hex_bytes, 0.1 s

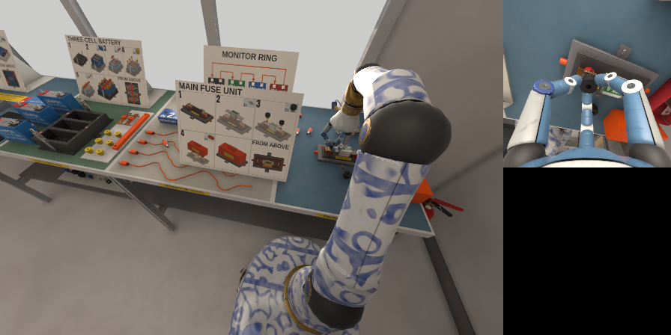R 318 477 482, 1 100 -1, 93 -1 -36, 21, tips 0 -17 146, 18 11 146, -15 8 146. Base. Camera 541, 0 79 61, 100 0 0

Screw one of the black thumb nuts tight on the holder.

8008008007FC800AD1F53800800800800800800800800800800800800
